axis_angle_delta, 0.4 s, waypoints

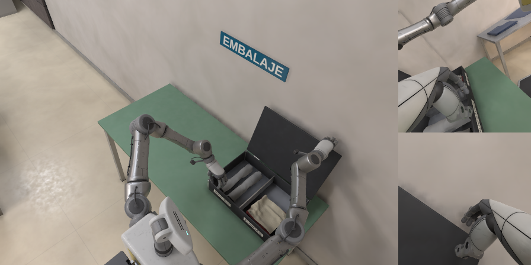R 999 -147 440, 64 -1 -77, 77 -2 64, 55, tips 13 15 134, 25 86 136, 7 87 135, -11 87 132. L 541 175 213, -4 -11 -99, -9 99 -11, 30, tips 15 -28 134, 25 -74 135, 7 -74 135, -11 -74 131. Base. Camera -144 -363 1603, 47 47 -75, 72 -69 2

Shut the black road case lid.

right position: 1.0 0.0 -1.3; rotation: 0.04 -0.76 -0.65 0.1; gripper: 5.6; thumb: 0.0 0.1 0.0; index: 0.0 -0.1 0.0; middle: 0.0 -0.1 0.0; ring: 0.0 -0.1 0.0
left position: 0.0 0.0 0.0; gripper: 3.0; thumb: 0.0 0.1 0.0; index: 0.0 0.0 0.0; middle: 0.0 0.0 0.0; ring: 0.0 0.0 0.0
base: 0.0 0.0 0.0
